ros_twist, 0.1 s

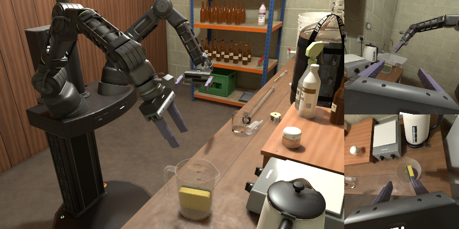R 681 -237 1081, 39 23 -89, 19 -97 -17, 60. L 521 115 1083, 27 -96 0, -96 -27 1, 109. Camera 1083 -858 1512, -50 74 -44, 84 55 -4

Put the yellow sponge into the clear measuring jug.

right_twist: {linear: {x: -0.042, y: -0.002, z: 0.019}, angular: {x: 0.00, y: 0.00, z: 0.00}}
right_gripper: {position: 0.060}
left_twist: {linear: {x: 0.000, y: 0.000, z: 0.000}, angular: {x: 0.00, y: 0.00, z: 0.00}}
left_gripper: {position: 0.109}
